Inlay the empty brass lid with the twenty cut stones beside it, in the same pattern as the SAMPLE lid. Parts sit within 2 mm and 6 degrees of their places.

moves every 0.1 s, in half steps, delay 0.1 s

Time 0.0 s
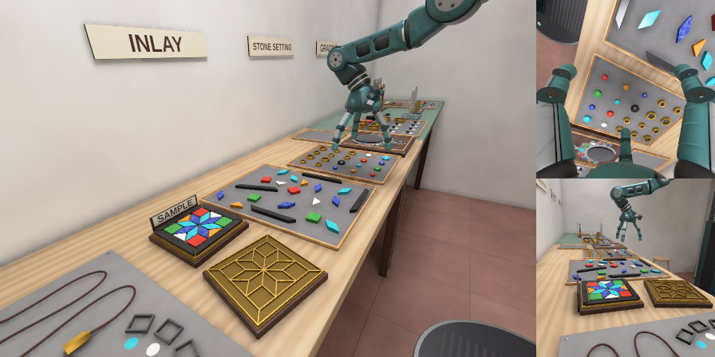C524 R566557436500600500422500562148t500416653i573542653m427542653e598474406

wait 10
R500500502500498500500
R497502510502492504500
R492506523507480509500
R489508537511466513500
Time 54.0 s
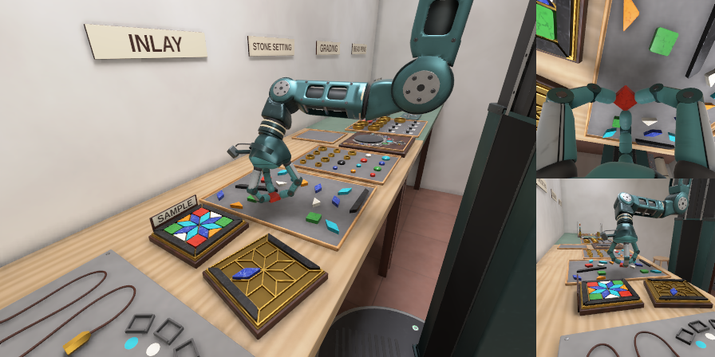C524 R500575386506600500570496571031t500476636i520512637m480511636e568512370

R478504392498482496500
R484508391498484498500
R492510392498484498500
R499510400496484496500
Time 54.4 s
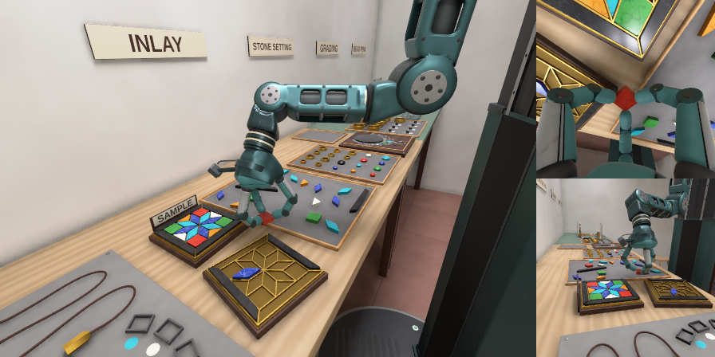C524 R495576364508600501561494579031t500476636i520512637m480511636e567512369

R503508423496488496500
R503506449498492498500
R502506476
hold
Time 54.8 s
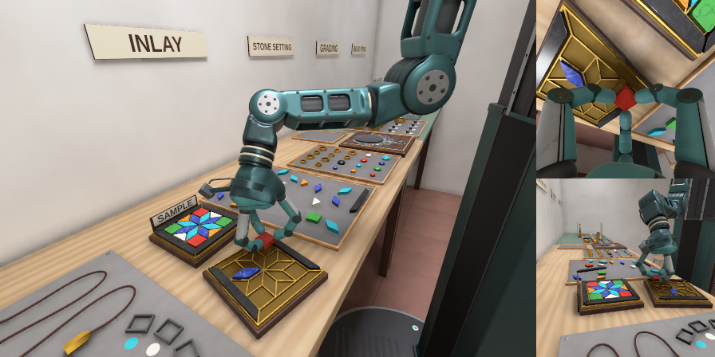C524 R496578350510599501554494584031t500476636i520512637m480511636e565511368

hold
hold
R500500500
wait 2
R500508500498500500500
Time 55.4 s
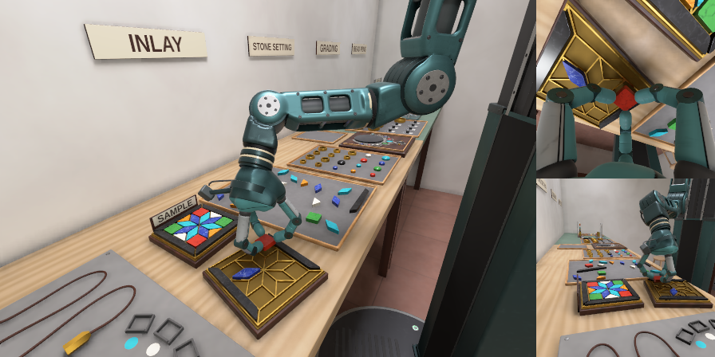C524 R496578349510599500554494584031t500476636i520512637m480511636e565511368

R502514500
R500514500498500500500
R500508500i490493493m509494494
R498504500
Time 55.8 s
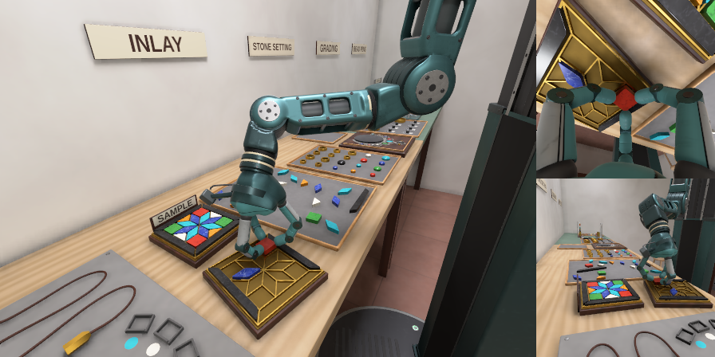C524 R496580349510599499554495584031t500476636i520512636m480511636e565511368

R496502500500500502500
R498502500501500508500
R498500500501500512500
R500500500501500512500
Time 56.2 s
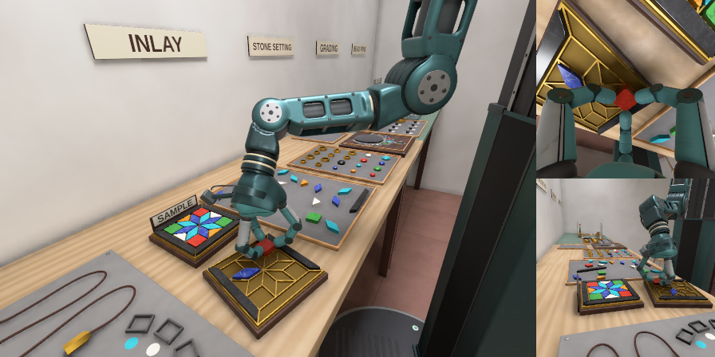C524 R496581349507600499554497584031t500476636i520512636m480512636e566511368

R500500500501500510500
Rt500505497i492494494m508494495
R500500500t500503498i493495495m506495496
Ri493495495m506495496
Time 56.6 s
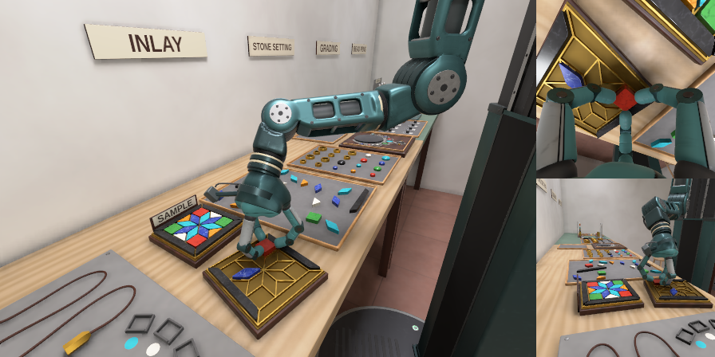C524 R496581349501600500554500584031t500476636i520512636m480512637e570512368

Ri493495495m506495496
Ri493495495m506495496
Ri493495495m506495496
Ri495496496m505496497
Rt500501500i498499499m502499499
Rt500499500i501500500m499500500
Rt500498500i501501500m499501500
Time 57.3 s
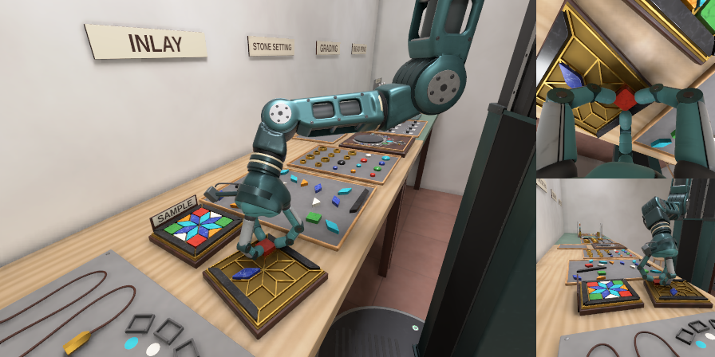C524 R496581349501600500554499584031t500476636i520512636m480512637e570512368

Rt500497500i502501500m498501500
Ri503502500m497502500
hold
hold
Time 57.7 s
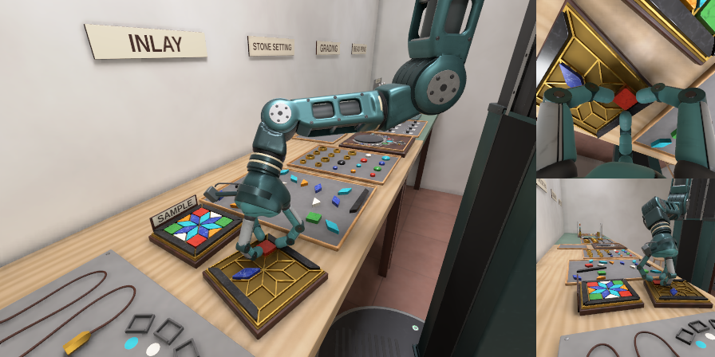C524 R496581349501600500554499584036t500473636i522513636m478513637e570512368

hold
R500496500
R500488500
R501480506500502502500
R501474516500506502500
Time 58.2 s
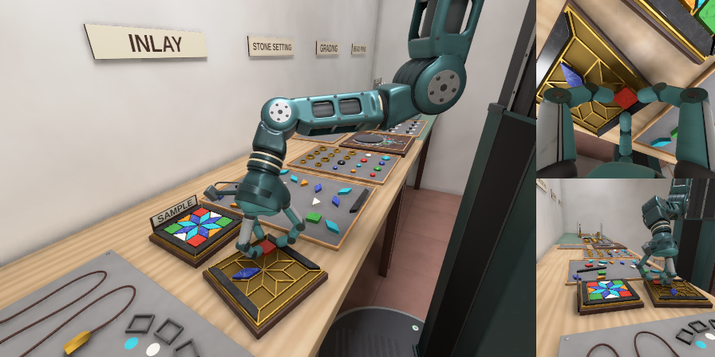C524 R496580349502600500554499584038t500473636i524514636m477514637e570512368

R506474542500514500500
R510478567500524500500
R513488595500534500500
R515496615500542500500
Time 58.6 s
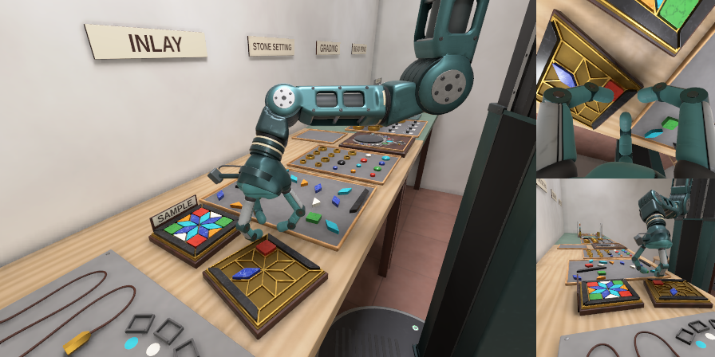C524 R497575357501600499562500578038t500473636i524514636m477514637e573512368

R518500627502546500500
R519500635502548500500
R517500635502548500500
R517502637502548500500
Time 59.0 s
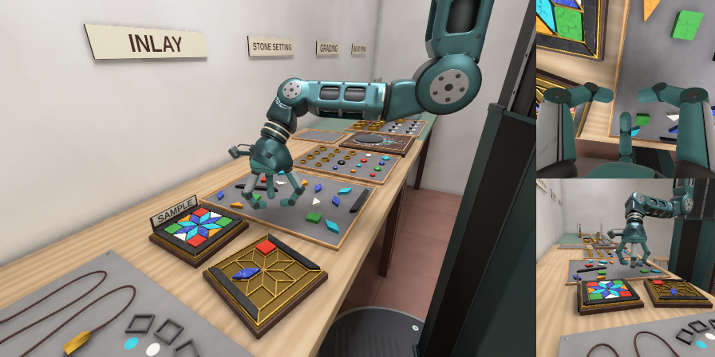C524 R500574382500600499583501555038t500473636i524514636m477514637e575512367

R517502635504546498500
R516502631504544498500
R513508619502536500500
R512516603502528500500
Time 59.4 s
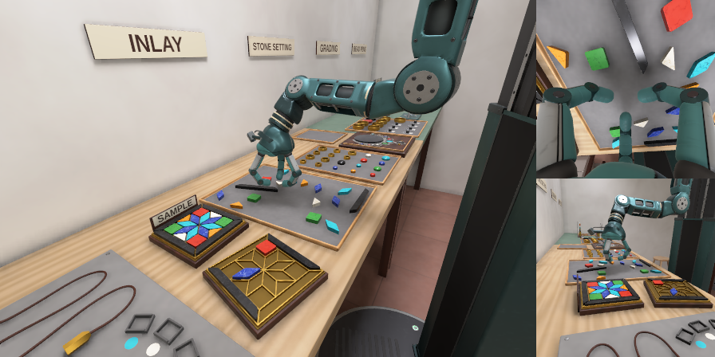C524 R504575410500600499597500525038t500473636i524514636m477514637e570512370

R509526573502520500500
R504528546502512500500
R502524520502506500500
R501516508
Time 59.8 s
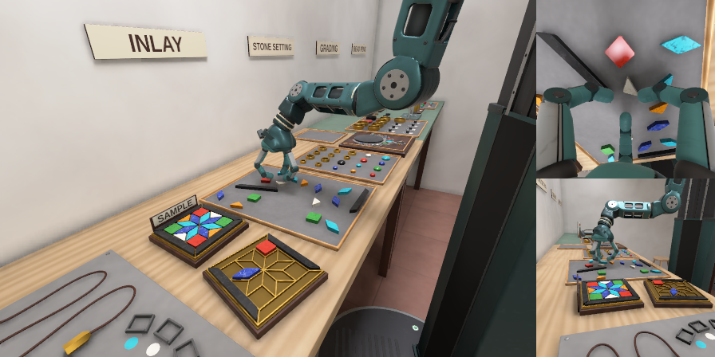C524 R506579426500600499599500510038t500473636i524514636m477514637e564511377

R500508500
hold
hold
hold
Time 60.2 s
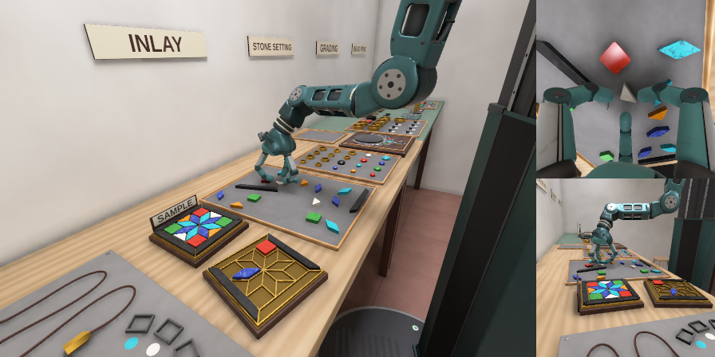C524 R506581427500600500600500509038t500473636i524514636m477514637e564511378

hold
R500512500t500506500i496498500m505497500
R500522500500498500500
R500520500t500506500i496498500
R500512502t500503500i496497500m505497500
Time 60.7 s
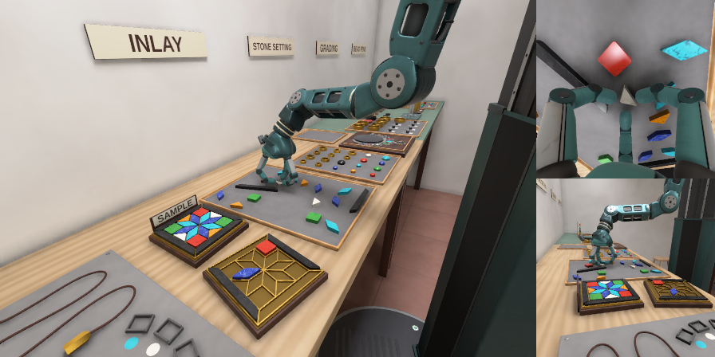C524 R506584427500600500600500510030t500478636i521512636m480511637e564511378

Rt500503500i496498500m505497500
Ri496498500
Rt500503500i496497500m505497500
Rt500504500i496497500m505497500
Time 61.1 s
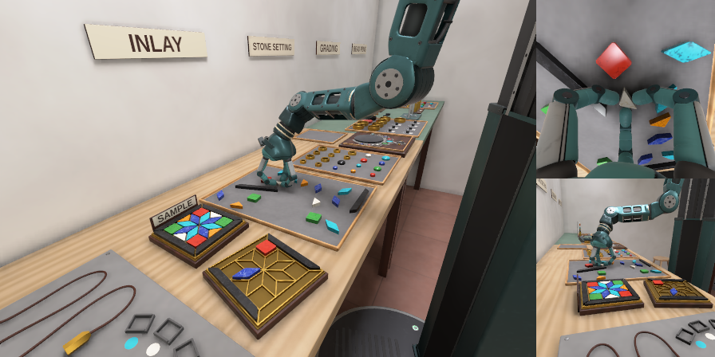C524 R506585427500600500600500510020t500481636i517510636m485509637e563511379

Rt500504500i496497500m505497500
Rt500504500i496497500m505497500
Rt500502500i499500500m501500499
Rt500502498i496498497m505497496
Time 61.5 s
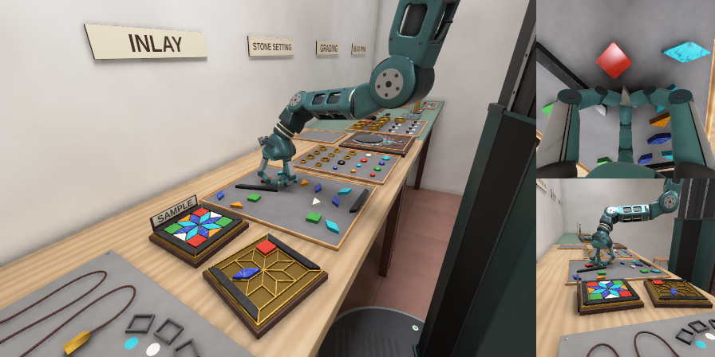C524 R506585427500600500600500510013t500485637i513508637m489506638e563511379

Rt500505495i492495493m509495492
Rt500507494i489494491m512493490
hold
Rt500504497i492495494m508495494
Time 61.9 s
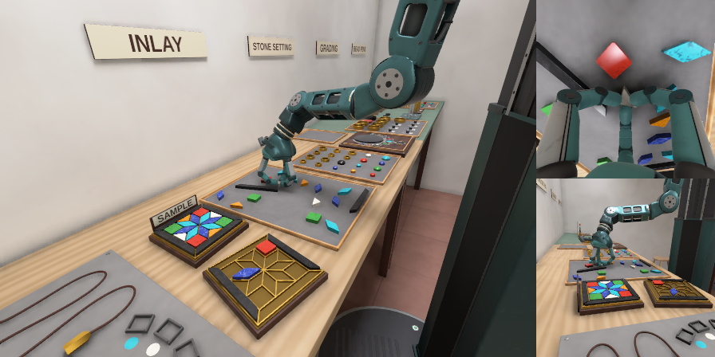C524 R506585427500600500600500510013t500485636i514508637m489506637e563511379

hold
R500498500
R500496500
R500492500
R500488498
R500484496500498500500
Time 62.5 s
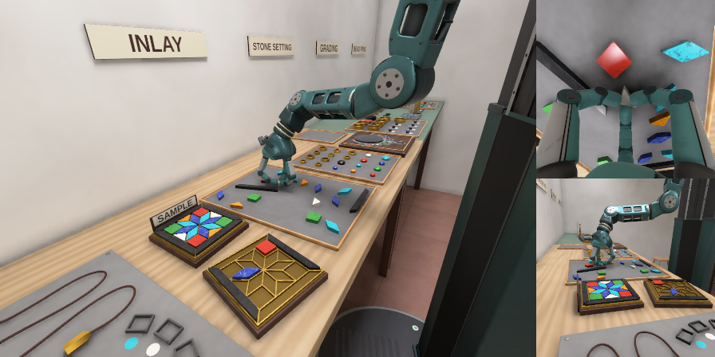C524 R506584427500600500600500510013t500485636i514508637m489506637e564511379

R497480490500494500500
R496478478500484500500
R493478467500476500500
R492480459498468500500
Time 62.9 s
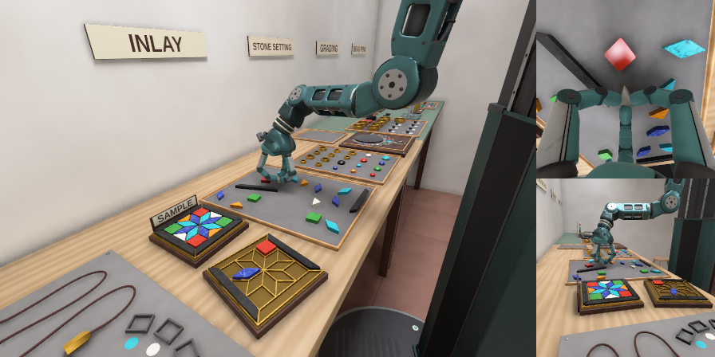C524 R505581425500600500599500515013t500485636i514508637m489506637e564511377

R490480453498464500500
R489484451498462502500
R489488449498460502500
R489492449498460502500
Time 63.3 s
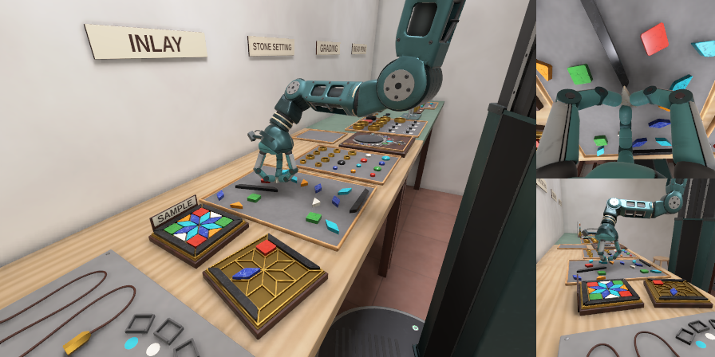C524 R503577415499600499592501539013t500485636i514508637m489506637e565511375

R489496449498460502500
R489498449498460502500
R489498451500460502500
R490498453500460502500
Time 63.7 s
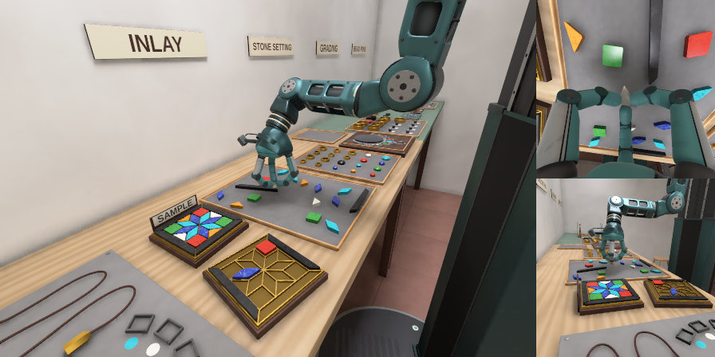C524 R501575405498600498577502563013t500485636i514508637m489506637e566511374

R491498451498460502500
R491498451498460500500
R490498453500460500500
R490500453500460502500
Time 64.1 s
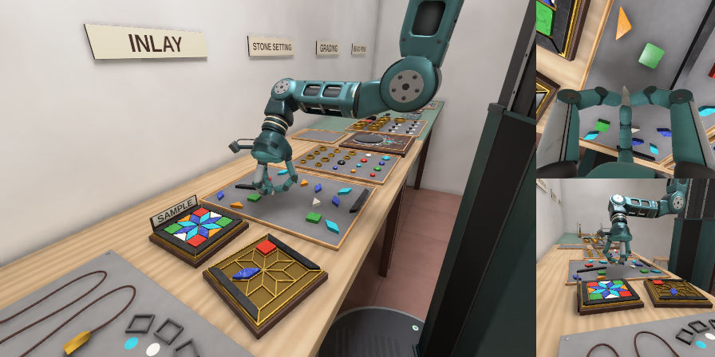C524 R499575394498600498556503583013t500485636i514508637m489506637e565511373

R490500453498460502500
R490500453498462502500
R490500453498462502500
R492502453500460502500
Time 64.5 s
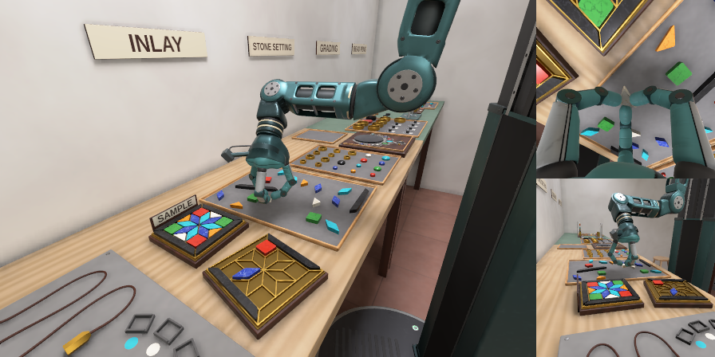C524 R497575385497600497530503595013t500485636i514508637m489506637e563511373

R490502453500460502500
R491502451500460502500
R489500451498460504500
R490502453500460504500
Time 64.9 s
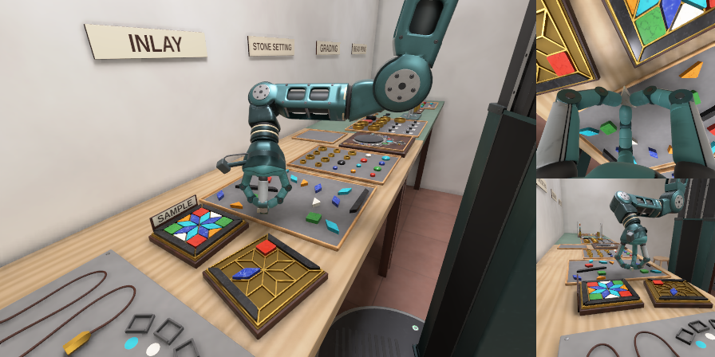C524 R495575375496600497502503600013t500485636i514508637m489506637e560511373

R490502453500460502500
R491504451500460502500
R489502451500460502500
R489504451500460502500
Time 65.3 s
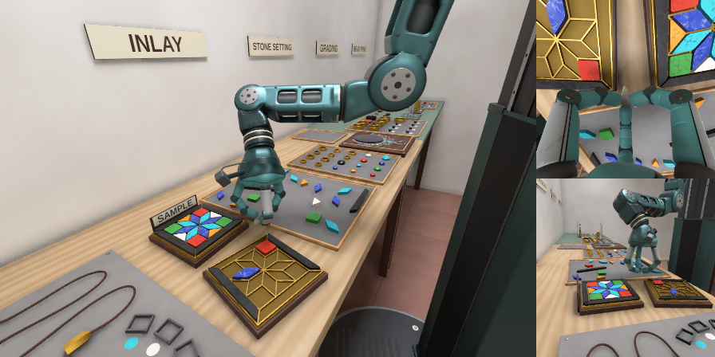C524 R493576365495600496473503596013t500485636i514508637m489506637e555510371

R489502451500462502500
R491502449500462504500
R489502449500460504500
R489504451500460502500
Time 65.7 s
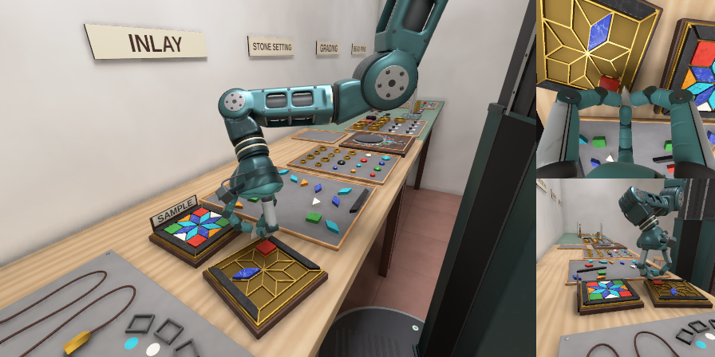C524 R491577354494600495448501585013t500485636i514508637m489506637e550509369

R489502449500460502500
R489502449500462504500t500504498m509496493
R489500449500462504500
R491500451500464504500
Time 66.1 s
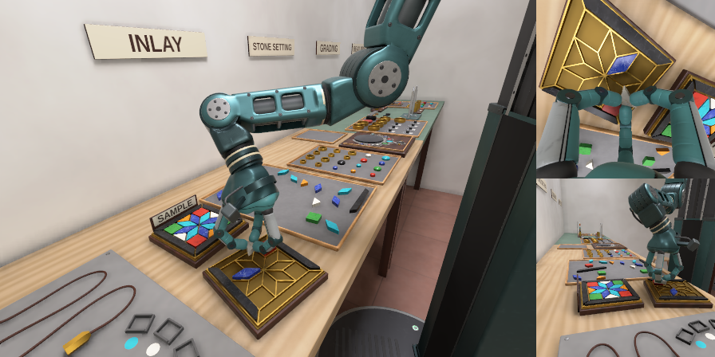C524 R489577343494600494426499567013t500485636i514508637m489506637e544507365

R491500451500464504500
R489502451500466504500
R490504455502468502500
R493504467502476502500
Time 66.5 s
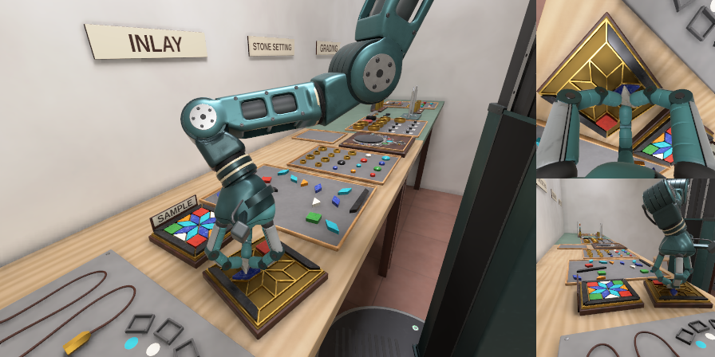C524 R487577333493599493411496546013t500485636i514508637m489506637e538504360

R496504478500484502500
R499504488498492500500
R498502496
R500502500500500500500
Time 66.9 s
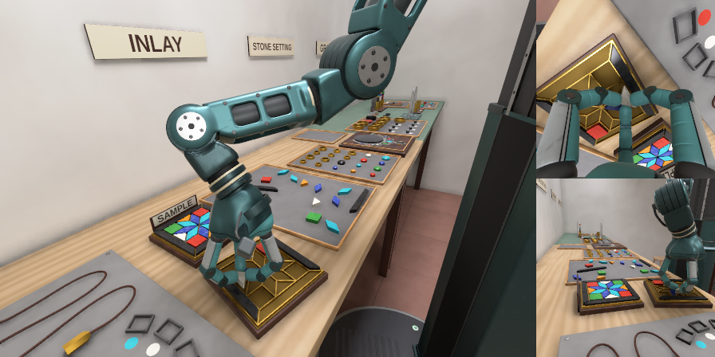C524 R486578328492599493406495534013t500485636i514508637m489506637e534502357

Rm509496493
Ri491495494m509496493
Rm509496493
R500500502m509496493
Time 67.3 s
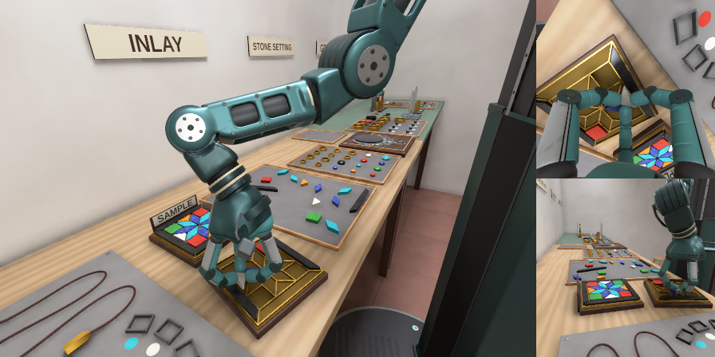C524 R486579328492599493406495533013t500485636i514508637m489506637e534502357

Rm509496493
Rm509496493
Rm509496493
Rm509496493
R500508500500498500500m509496493
R500514500500496500500m509496493
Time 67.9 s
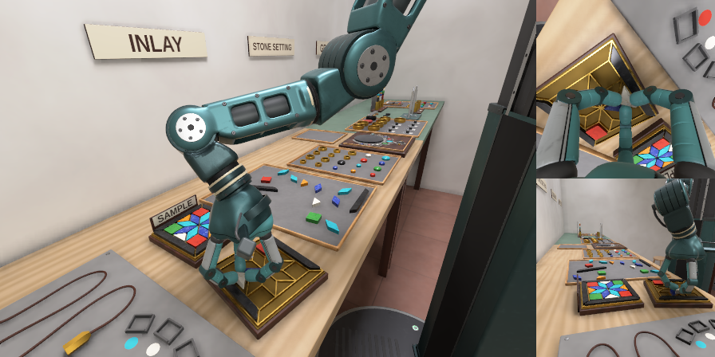C524 R486579328492599493406495533013t500485636i514508637m489506637e534502357

R500512500m509496493
R500506500m509496493
R500502502m509496493
Rm509497494
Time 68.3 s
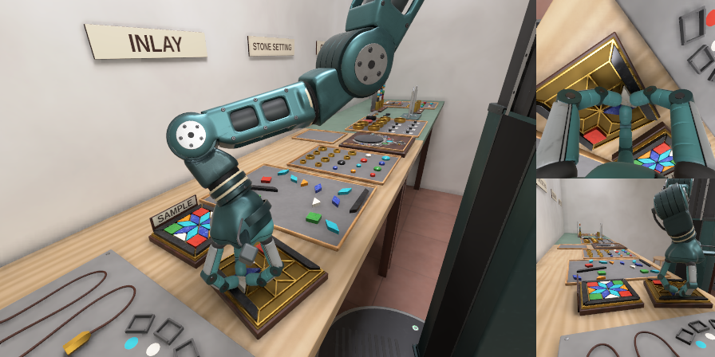C524 R486581328493599493405495532013t500485636i514508637m489506637e533501356

R500502502506500495500m509497494
R500502500509500489500m509497494
R498502498509500489500m509497494
R498502498507500491500m509497494
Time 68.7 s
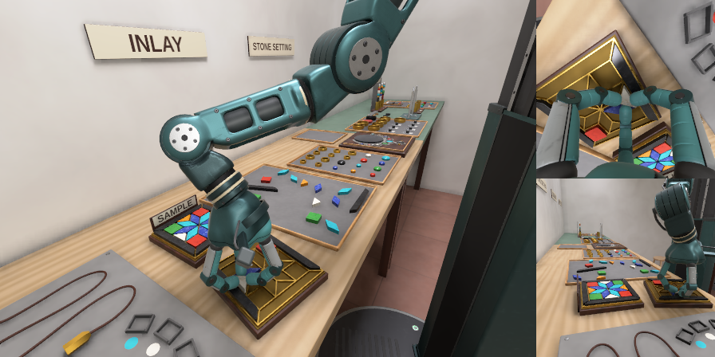C524 R486581328497600497405498532013t500485637i514508637m489506637e530500355

Rm509497494
R500500500502500498500t500505497i490495493m510496493
Rt500506496i489494492m511496492
Rt500505497i490495493m510496493
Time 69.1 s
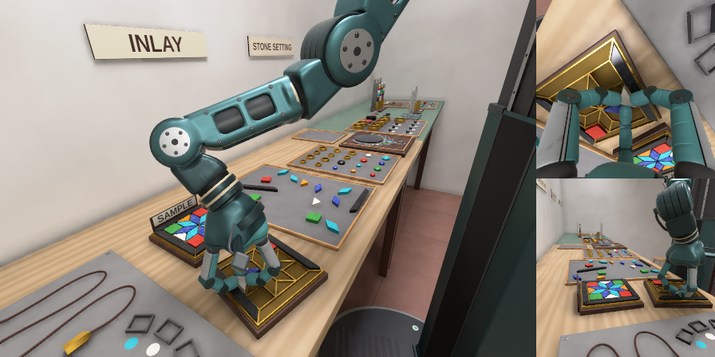C524 R486581328500600500405500532013t500485637i514508637m489506637e527497353

Rt500504497i491495494m509497494
Rm509497494
Rm509497494
Rm509497494
R502500500500502500500m509497494
Rm509497494
Rm509497494
Rm509497494
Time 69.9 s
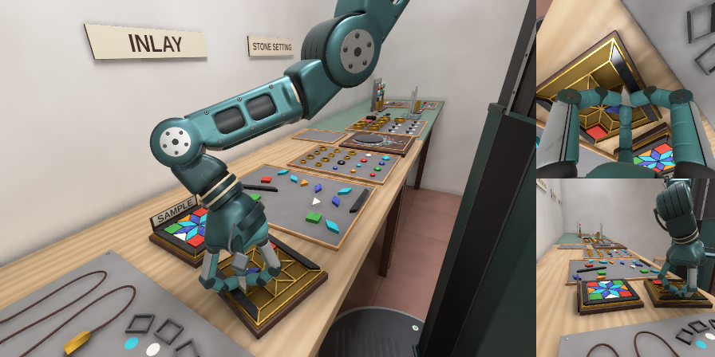C524 R486581328500600500405500533013t500485637i514508637m489506637e527497353

Rm509497494
Rm509497494
Rm509497494
Rt500503498i493496495m507498496
Rt500501500i498499499m502499499
Rt500499500i501500500m499500500
Rt500498500i501501500m499501500
Rt500497500i502501500m498501500
Rt500496500i504502500m494503500
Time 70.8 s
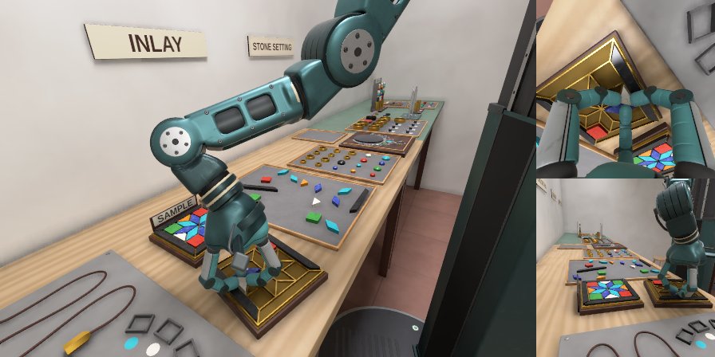C524 R486581328500600500405500533014t500484637i514508637m489506637e527497353

Rt500493500i506504500m491505500
Rt500491500i508505500m489506500
hold
hold
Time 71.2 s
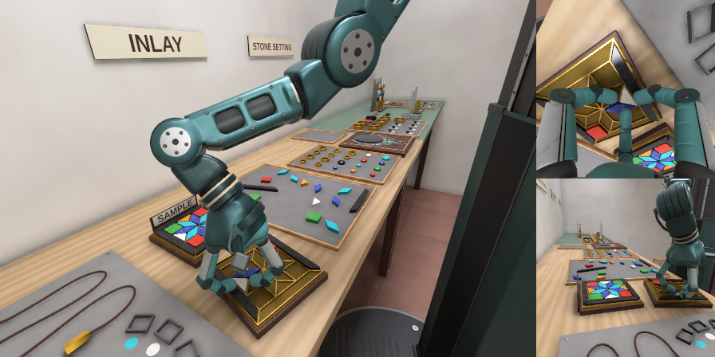C524 R486581328500600500405500533029t500477637i520511637m481511637e527497353

hold
hold
hold
R500496500498500502500
R500488502498500504500
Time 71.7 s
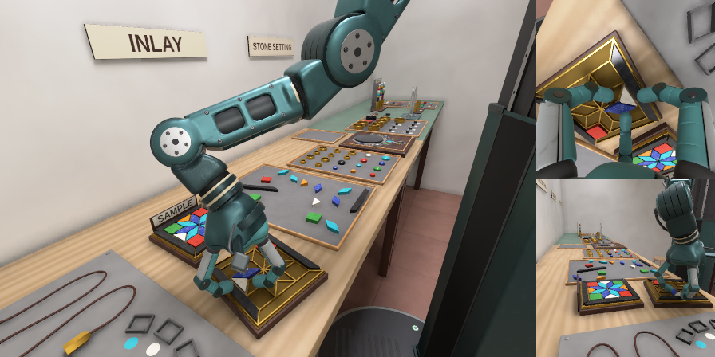C524 R486581328500600500405500533038t500473637i523513637m477513637e527497353

R501478506497502508500
R501472514495506511500
R501472532495518511500
R499476554495530509500
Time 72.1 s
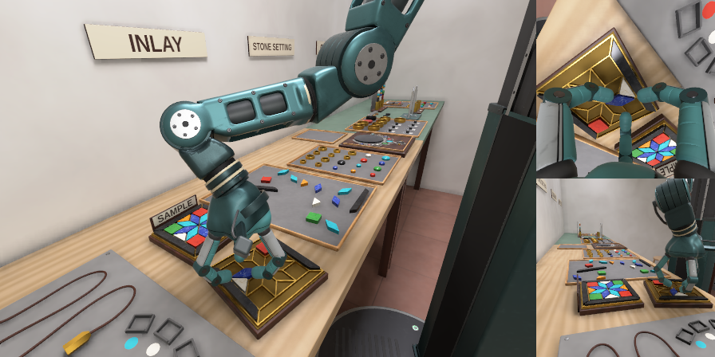C524 R486576330494600497407495536038t500473637i523514637m477513637e533501356

R500486584496546502500
R502496608498560496500
R512500627499574492500
R523500638501582492500
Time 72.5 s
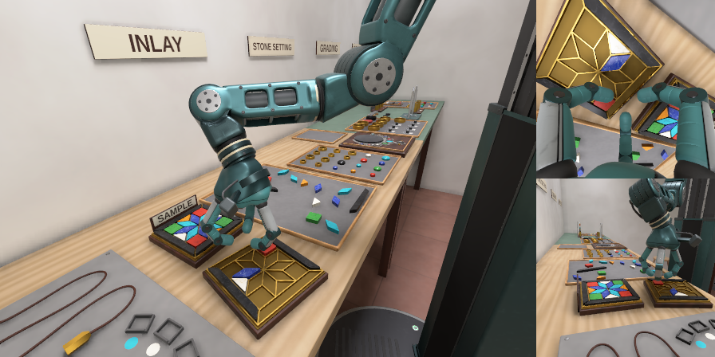C524 R486574348492600497425496566038t500473637i523514637m477513637e542506365

R542500645501590490500
R555500641499594490500
R569500632499596492500
R578500623499596494500
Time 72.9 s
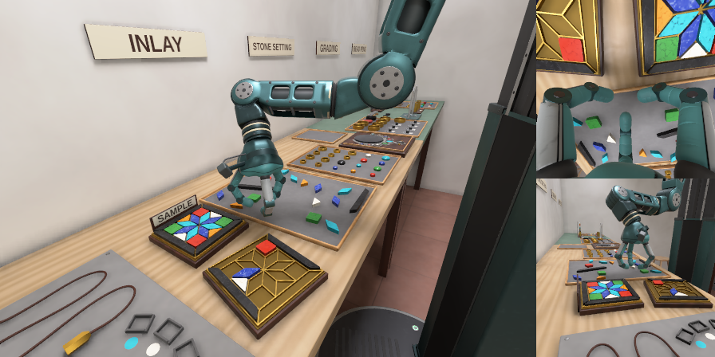C524 R495574378498600499480501598038t500473637i523514637m477513637e553509374

R588502608502596496500
R595502598502596498500
R602500581504596500500
R607500568504596500500
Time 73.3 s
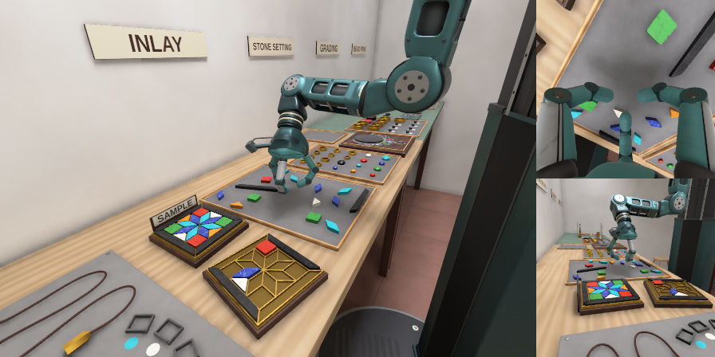C524 R513574400500600498547502588038t500473637i523514637m477513637e568512372

R609500552504594498500
R608502540502592498500
R599502527502586498500
R588504516502578498500
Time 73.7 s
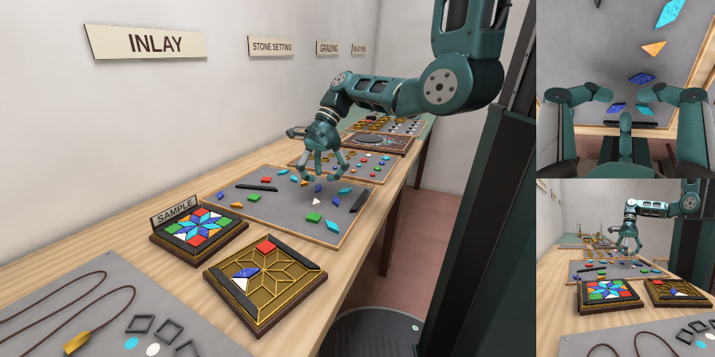C524 R536574410499600499592501540038t500473637i523514637m477513637e576511358

R569510506502562498500
R554520501502548498500
R534528501502532496500
R520532500502518496500
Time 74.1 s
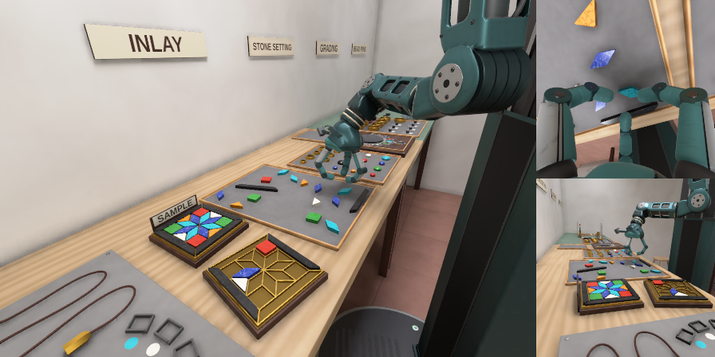C524 R549576411499600499600501499038t500473637i523514637m477513637e575509347

R510526499502508498500
R504518500
hold
hold
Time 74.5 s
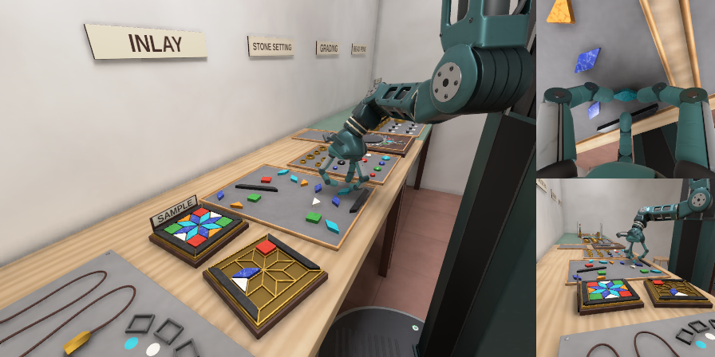C524 R551581411500600500600500493038t500473637i523514637m477513637e574509345

R500500500
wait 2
R500514500t500506500i495497500m505497500
R500524500
R500522500t500506500
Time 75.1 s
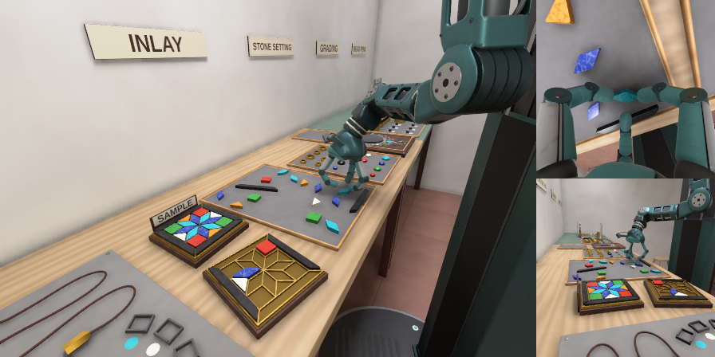C524 R551582411500600500600500493036t500474637i523513637m477513637e574509346

R500512500t500504500i495497500m505497500
Ri495497500m505497500
Rt500503500i495497500
Rt500504500i498499500
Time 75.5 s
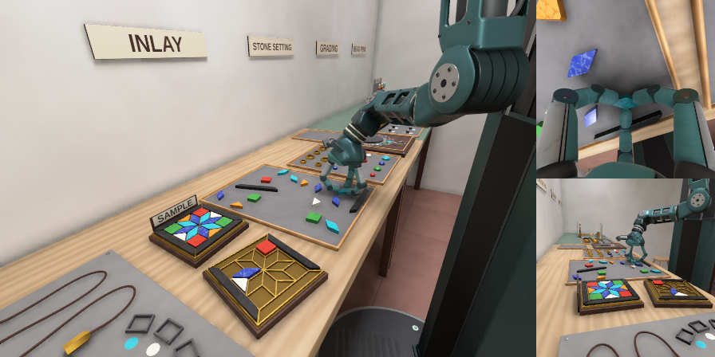C524 R551585411500600500600500493022t500480637i517510637m483510637e574509347

Rt500500498i498499498m502499498
Rt500502497i494497496m506497496
Rt500504496i491495494m509495494
Rt500505497i491495494m510494494
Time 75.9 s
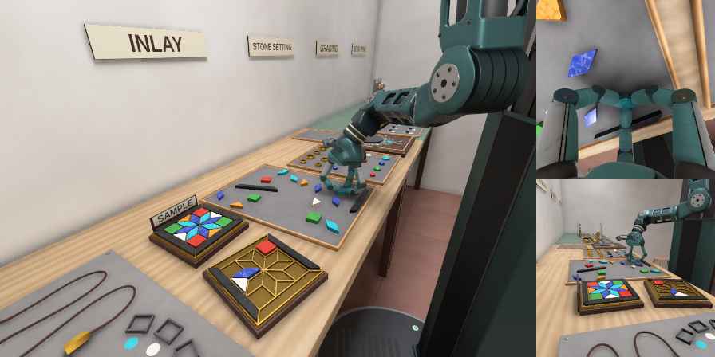C524 R551585411500600500600500493021t500481636i516509637m484509637e574509347

hold
hold
R500498500
R500496502
